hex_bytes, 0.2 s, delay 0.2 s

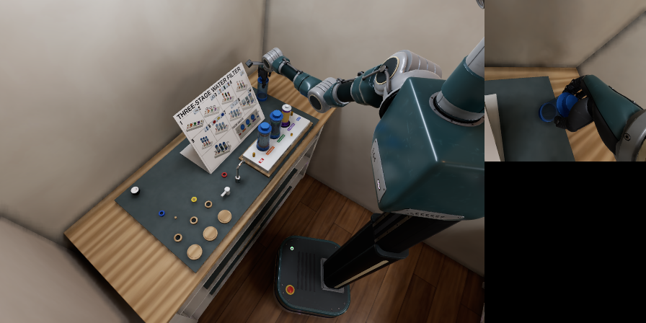R 101 833 1069, 0 100 0, -13 0 99, 51, tips 15 15 124, 21 80 125, 4 81 126, -12 76 122, -28 77 109. Base. Camera 954, 0 82 57, 100 0 0

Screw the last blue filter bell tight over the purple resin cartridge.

7F37E070980380C7C7A1C800800800800800800800800800800800800800800800800800800
